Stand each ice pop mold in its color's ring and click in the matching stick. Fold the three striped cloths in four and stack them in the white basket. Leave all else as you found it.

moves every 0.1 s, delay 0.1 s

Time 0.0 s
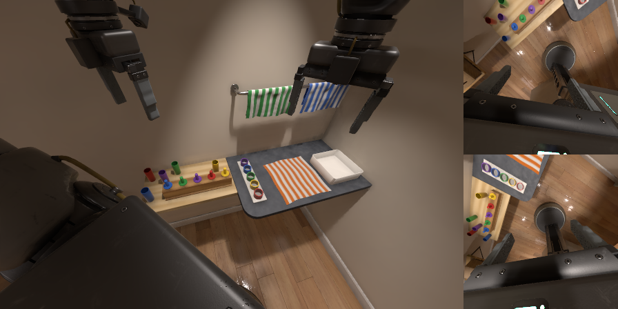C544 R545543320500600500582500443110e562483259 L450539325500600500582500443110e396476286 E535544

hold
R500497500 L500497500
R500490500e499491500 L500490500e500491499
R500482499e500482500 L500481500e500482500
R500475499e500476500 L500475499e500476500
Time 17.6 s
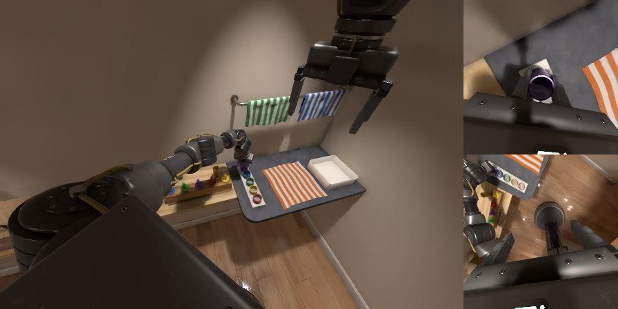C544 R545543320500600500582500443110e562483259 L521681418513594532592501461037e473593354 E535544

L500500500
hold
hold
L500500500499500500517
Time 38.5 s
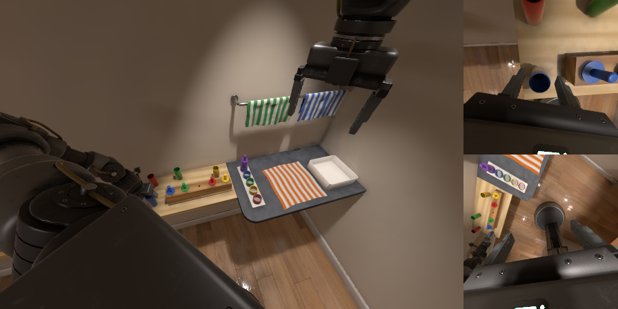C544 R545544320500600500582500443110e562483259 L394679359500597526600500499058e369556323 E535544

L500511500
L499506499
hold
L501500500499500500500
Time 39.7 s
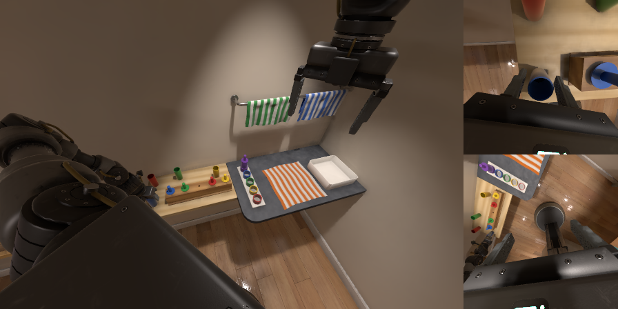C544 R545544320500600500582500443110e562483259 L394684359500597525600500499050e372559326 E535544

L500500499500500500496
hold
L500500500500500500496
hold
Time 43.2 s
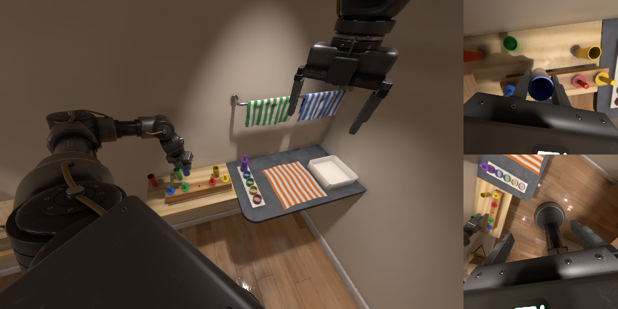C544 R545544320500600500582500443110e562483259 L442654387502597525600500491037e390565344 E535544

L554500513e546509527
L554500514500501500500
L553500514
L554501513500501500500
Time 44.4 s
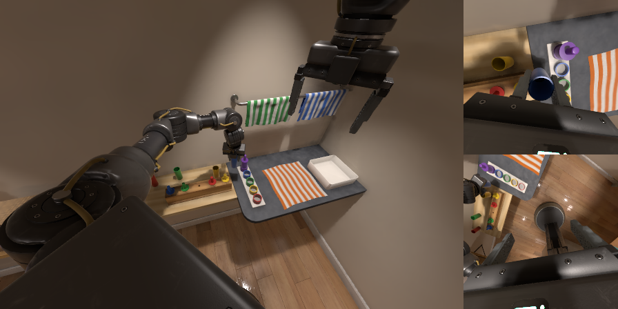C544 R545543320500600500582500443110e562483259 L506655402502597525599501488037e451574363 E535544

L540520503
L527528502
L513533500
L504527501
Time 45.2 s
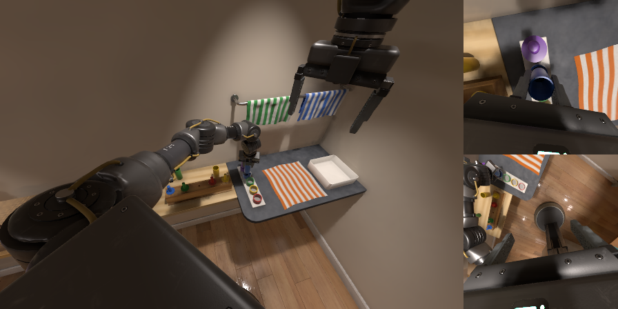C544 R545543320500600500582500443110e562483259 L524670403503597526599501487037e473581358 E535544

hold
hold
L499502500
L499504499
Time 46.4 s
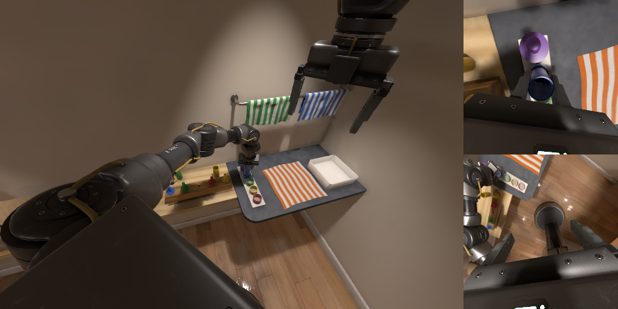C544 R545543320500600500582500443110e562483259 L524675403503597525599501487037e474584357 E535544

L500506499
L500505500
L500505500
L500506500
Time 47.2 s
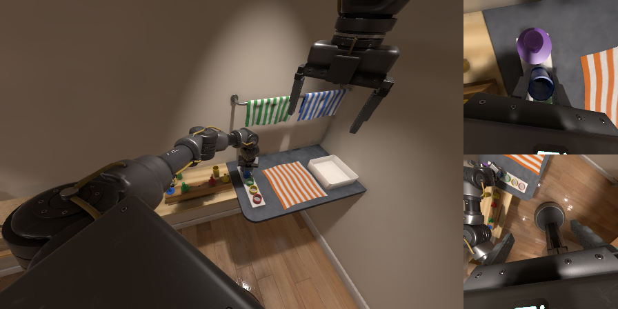C544 R545543320500600500582500443110e561483259 L524679404503596526599500487037e474587356 E535544

L500504500
L500500500
hold
hold
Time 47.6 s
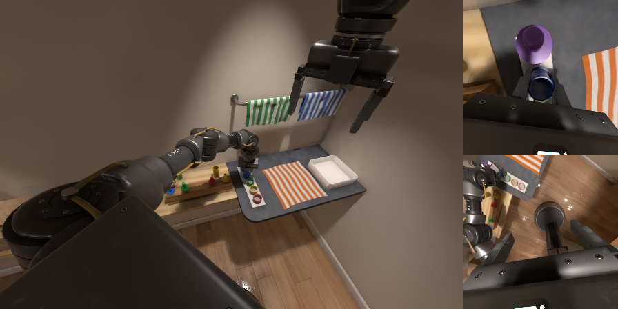C544 R545543320500600500582500443110e562483259 L524681404503596526599500487037e475588356 E535544

hold
hold
hold
L500500500500500500514
hold
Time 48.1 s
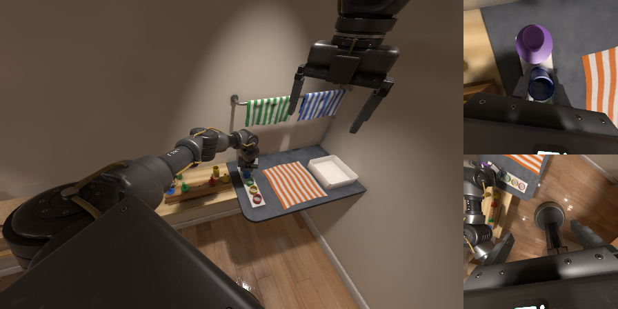C544 R545543320500600500582500443110e562483259 L524681403504596526599500487037e475588356 E535544

hold
hold
hold
hold
L501488500
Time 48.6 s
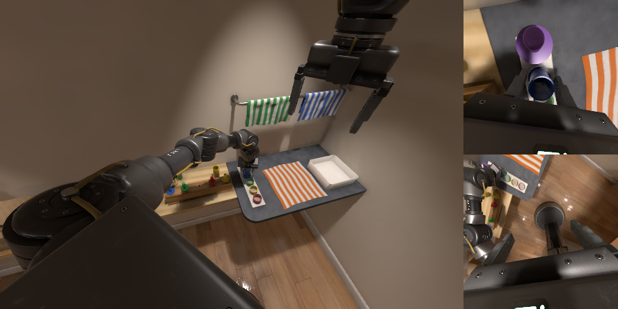C544 R545543320500600500582500443110e562483259 L524681403504596526599500487051e475588355 E535544

L501475500
L500460501
L498454499500500500503
L492455497
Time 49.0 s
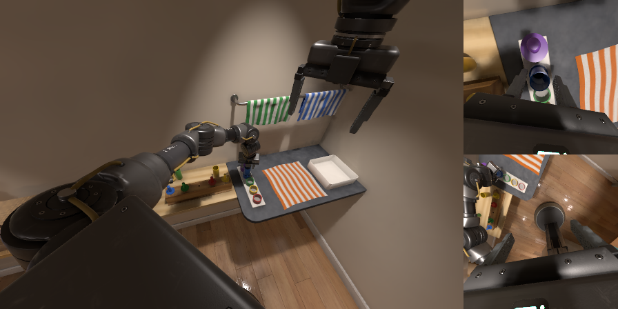C544 R545543320500600500582500443110e561483259 L524670403504596526599500487051e472583358 E535544

L483464493499500501496
L469479487499501501496
L458490483499502500500e449494507
L449498480499503500500
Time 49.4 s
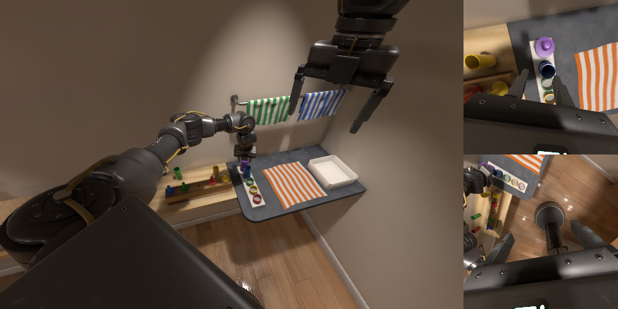C544 R545543320500600500582500443110e561483259 L516657400503596526599500486047e461576362 E535544

L449498480499503500496
L449499480
L450500481499501500496
L449502481499501501497
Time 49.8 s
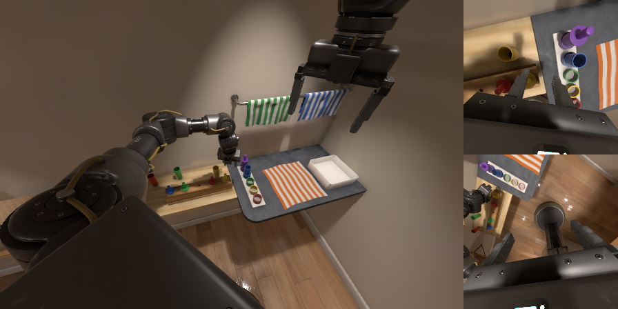C544 R545543320500600500582500443110e562483259 L496656392505597526599500483045e439576362 E535544

L449502482500500501497
L449502483500500500500
L449502483
L448501483e451488481
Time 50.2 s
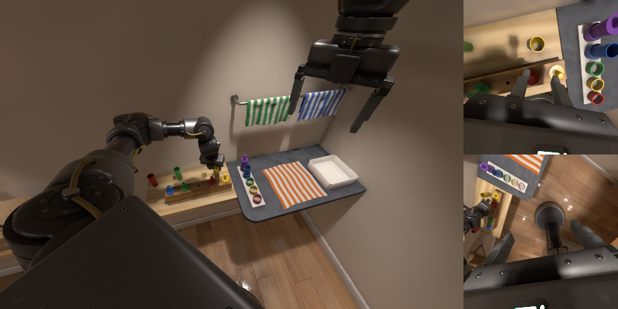C544 R545543320500600500582500443110e561483259 L475657386504596526598500482042e418575358 E535544

L450501482
L450501483
L449502482499500500503
L449501483
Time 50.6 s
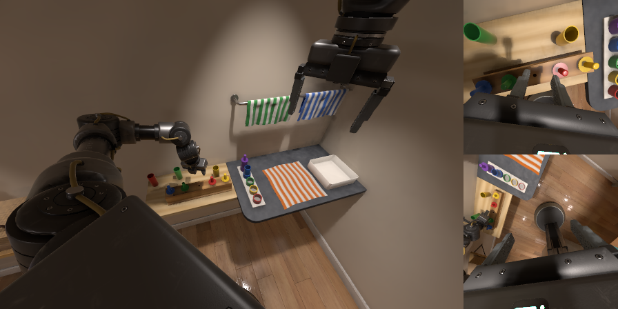C544 R545543320500600500582500443110e561483259 L455658379504597526598500482042e399570350 E535544

L450501483500500500497
L449501483
L450501483500500500496
L450502483
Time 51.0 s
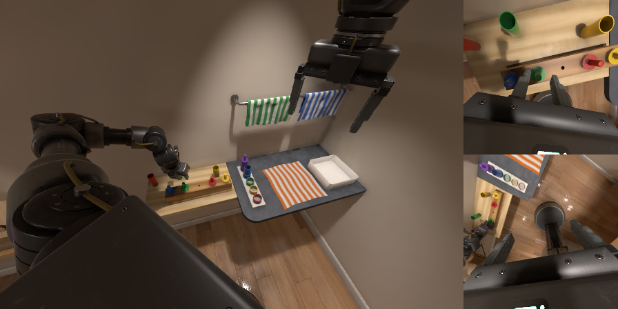C544 R545543320500600500582500443110e561483259 L435658373504597526598500482039e383563338 E535544

L455504484
L469510489
L486515495
L497512500500500500503
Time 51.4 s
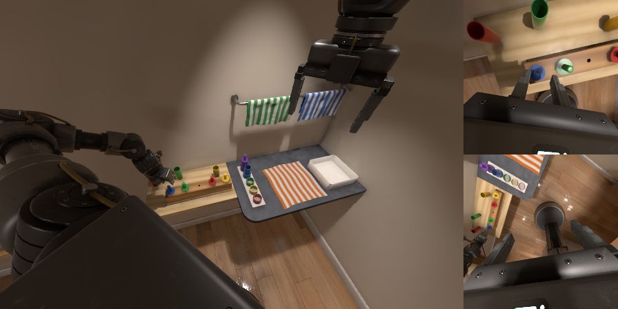C544 R545543320500600500582500443110e562483259 L420661368505597526598500482039e373555328 E535544

L500506501500500500503
L501501500500500500496
hold
hold
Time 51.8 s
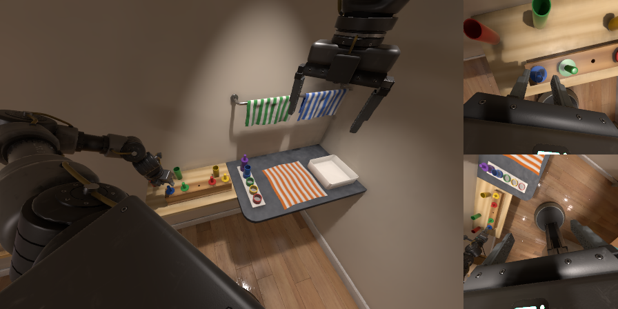C544 R545543320500600500582500443110e561483259 L419663367504597525598500482038e373556328 E535544

hold
hold
hold
hold
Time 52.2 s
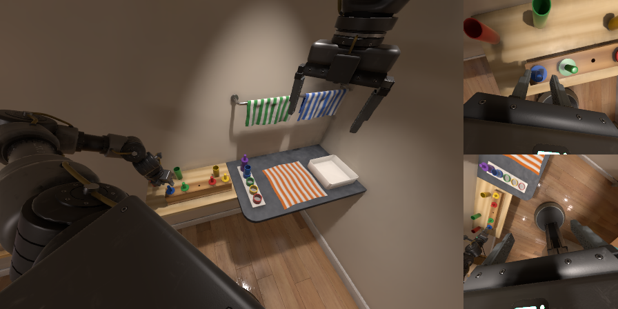C544 R545543320500600500582500443110e561483259 L419663367504597525598500482038e373556328 E535544

L500505500
L500511500500500500497
L500519500
L500523501500500500496
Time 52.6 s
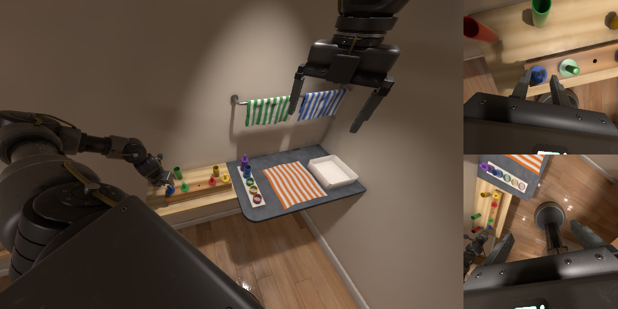C544 R545543320500600500582500443110e561483259 L419666368505597525598500482038e373557329 E535544

L500521500
L500515500
hold
L500502499
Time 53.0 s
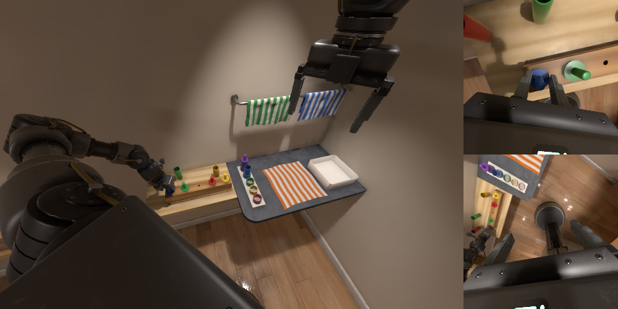C544 R545543320500600500582500443110e561483259 L419674368505597525598500482034e376561331 E535544

hold
L500500500
hold
L501500500500500500466
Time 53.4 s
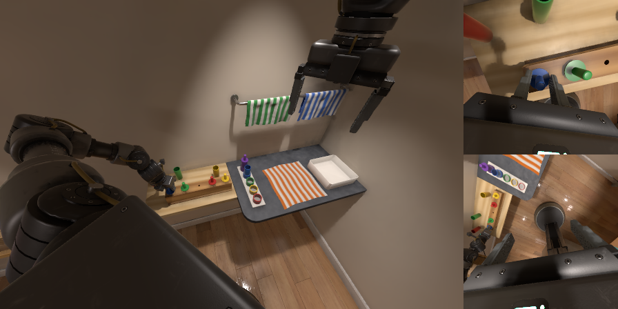C544 R545543320500600500582500443110e561483259 L419674368505597525598500482034e376562331 E535544

hold
hold
L500499500
hold
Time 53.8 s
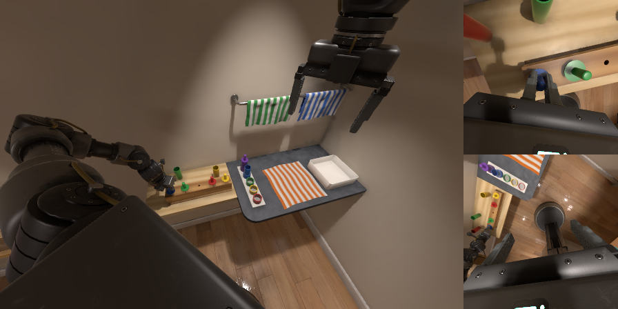C544 R545543320500600500582500443110e561483259 L419674368505597525598500482015e376562331 E535544

hold
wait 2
L500490500
L500479500
L500467500
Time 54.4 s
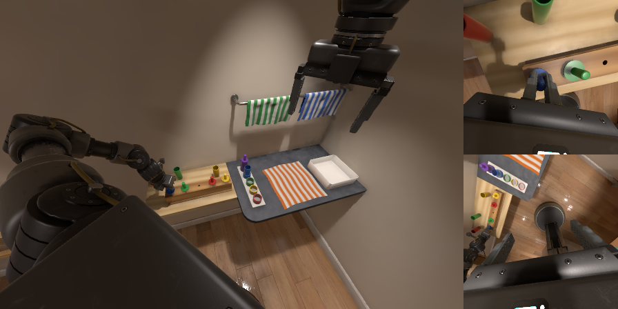C544 R545543320500600500582500443110e561483259 L419672368505597526598500482015e376561331 E535544

L500460499
L501456499
L501457501
L506465509500499500500
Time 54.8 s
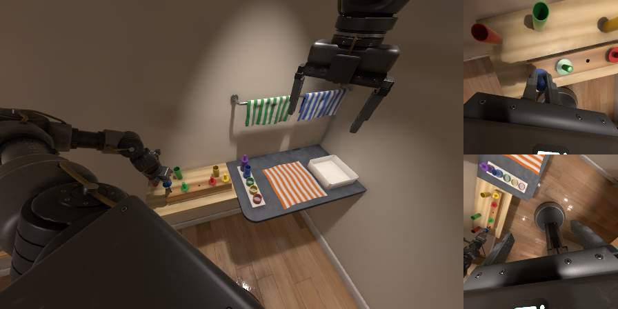C544 R545543320500600500582500443110e561483259 L419656368505597526598500482015e372554326 E535544

L512475518500498501500
L520487527499496500500
L526493532499496500500
L533498527500497500500
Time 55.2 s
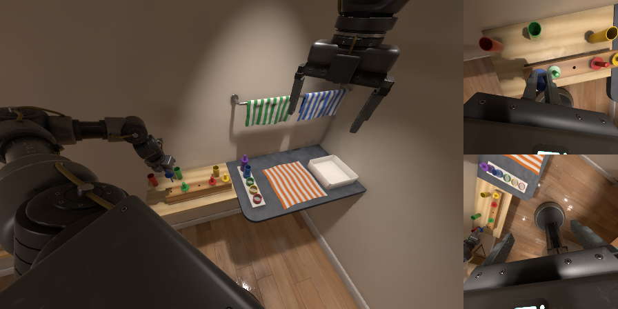C544 R545543320500600500582500443110e561483259 L425647376504597525599500486015e373554328 E535544

L538499519e528517530
L542499514
L543498512
L544500511
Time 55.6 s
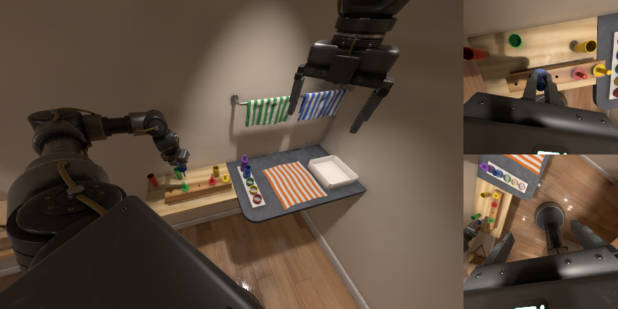C544 R545543320500600500582500443110e562483259 L440647383503597526599500488015e384561339 E535544

L544500512
L543501512
L543500511e539503524
L544499511e541495524
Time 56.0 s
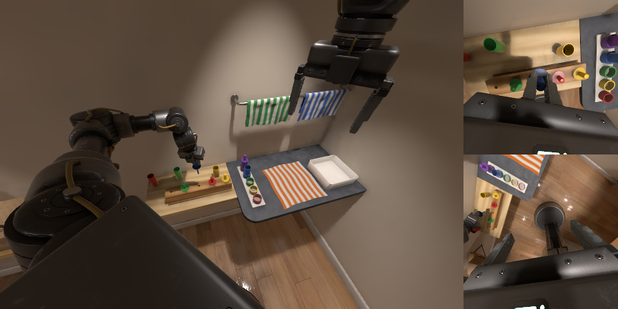C544 R545543320500600500582500443110e562483259 L457647388503597525599500488015e398567350 E535544

L544499511e543490523
L544499511e543493520
L543499512e541498516
L543499511e543499514
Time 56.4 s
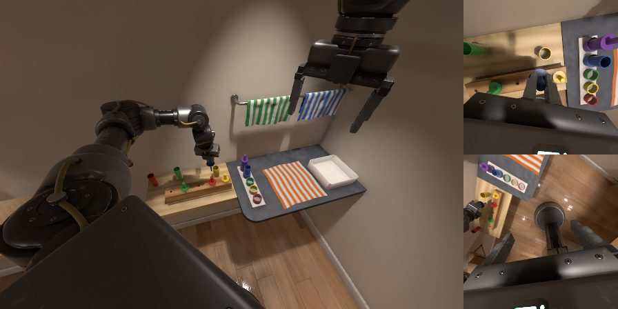C544 R545543320500600500582500443110e561483259 L475647392503597526599500488015e414565359 E535544

L543500511e544501512
L543500511
L543500511
L544499511
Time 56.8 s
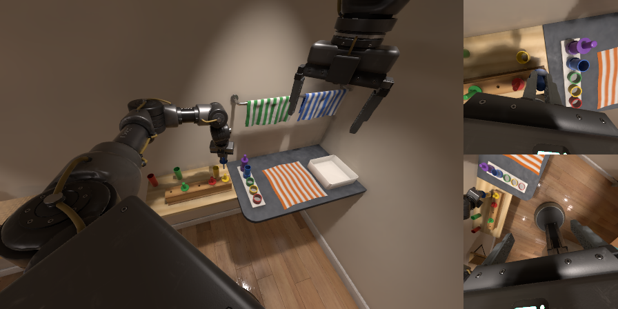C544 R545543320500600500582500443110e562483259 L492647397503597525599500488015e432565363 E535544

L544499511
L544500510
L544501509
L543501508
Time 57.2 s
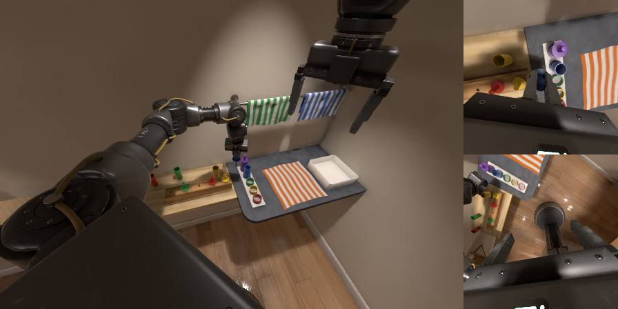C544 R545543320500600500582500443110e562483259 L509647401503597525599500488015e449566365 E535544

L540504507
L530515505
L517526503
L506529502
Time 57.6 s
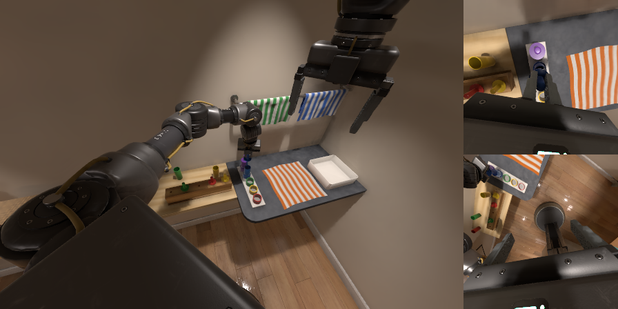C544 R545543320500600500582500443110e561483259 L523651403503597525599500488015e467567363 E535544

L501523501
L498513500
hold
hold
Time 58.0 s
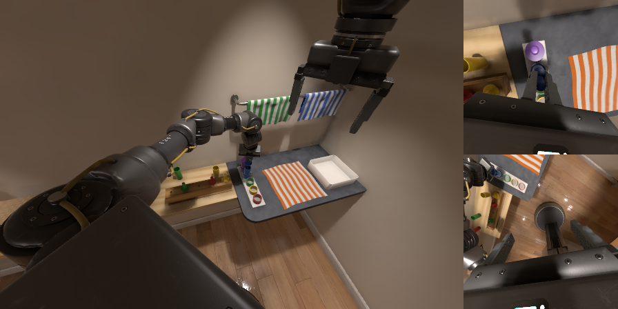C544 R545543320500600500582500443110e562483259 L524659404503597526599500487015e470573361 E535544

hold
hold
L500503500
L500506500
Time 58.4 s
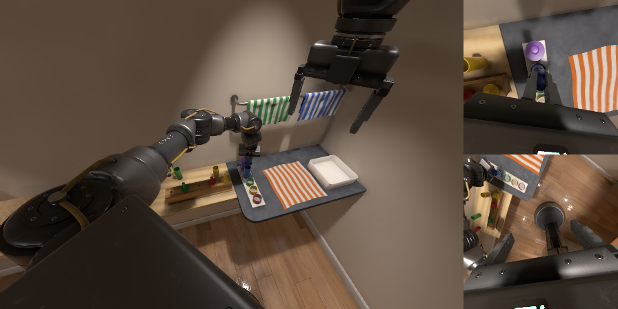C544 R545543320500600500582500443110e561483259 L524659404503597526599500488015e470573361 E535544

L500510499
L501512499
L501511499
L501508499
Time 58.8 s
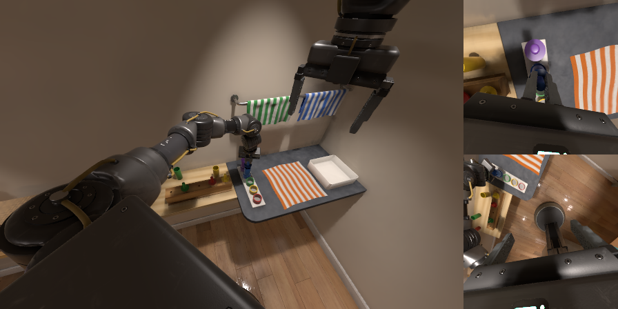C544 R545543320500600500582500443110e562483259 L524663404503597526599500488015e471575361 E535544

hold
L500501500
hold
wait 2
L500501500
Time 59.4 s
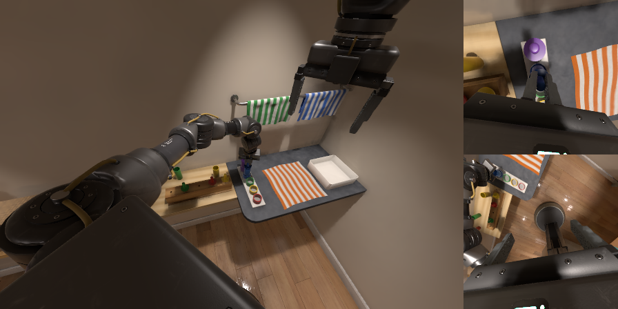C544 R545543320500600500582500443110e562483259 L524665403503597526599500487015e471576360 E535544

hold
L500502500
L500503500
L500504500
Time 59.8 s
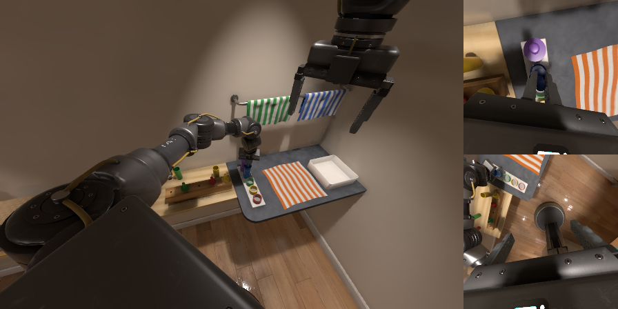C544 R545543320500600500582500443110e562483259 L524665404503597526599500488015e471577360 E535544

L500503500
L500503500
L499503500
L499503500
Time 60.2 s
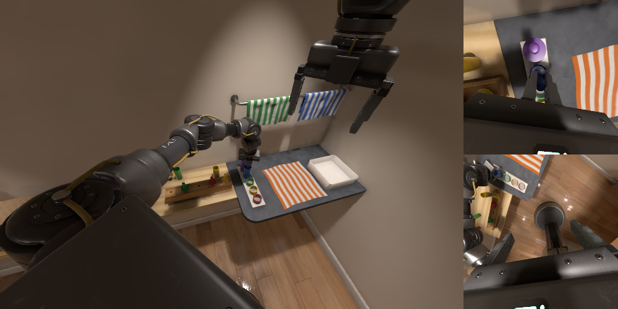C544 R545543320500600500582500443110e562483259 L524667404503597526599500488015e472578360 E535544

L500503500
L500503499
L500504499
L500505500
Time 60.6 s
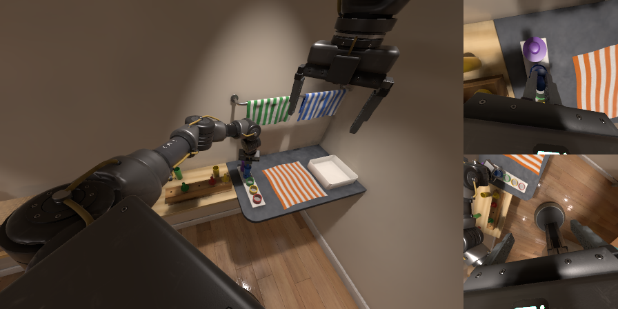C544 R545543320500600500582500443110e562483259 L524667404503597526599500488015e472578360 E535544

L500506500
L500507500
hold
hold
